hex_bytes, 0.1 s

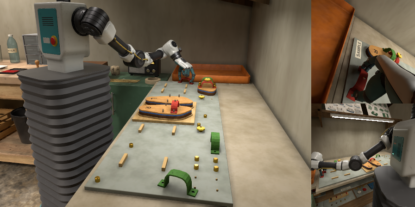R 187 391 1588, 0 100 0, 87 0 -49, 60, tips 15 9 124, 24 84 126, 6 84 126, -10 40 66, -21 39 59. Base. Camera 429, 0 33 94, 100 1 0

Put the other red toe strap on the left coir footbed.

8048017BF8008008008A78008008008007F18008007F2800800800800800800800800800800
